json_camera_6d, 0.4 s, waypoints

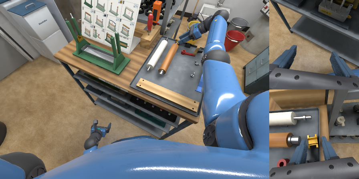R 319 -344 764, -63 19 75, 32 -82 48, 42. L -239 264 844, 2 -20 98, 99 14 1, 94. Base. Camera 1379, 0 -51 -86
{"right": {"position": [0.319, -0.344, 0.764], "rotation": [-0.704, -0.545, -0.456, 0.323, -0.817, 0.477], "gripper": 0.042}, "left": {"position": [-0.239, 0.264, 0.844], "rotation": [0.136, -0.970, -0.200, 0.991, 0.137, 0.006], "gripper": 0.094}, "base": [0.000, 0.000, 0.000]}

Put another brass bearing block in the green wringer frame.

{"right": {"position": [0.319, -0.344, 0.764], "rotation": [-0.704, -0.545, -0.455, 0.324, -0.817, 0.477], "gripper": 0.000}, "left": {"position": [-0.239, 0.264, 0.844], "rotation": [0.135, -0.970, -0.200, 0.991, 0.137, 0.006], "gripper": 0.094}, "base": [0.000, 0.000, 0.000]}
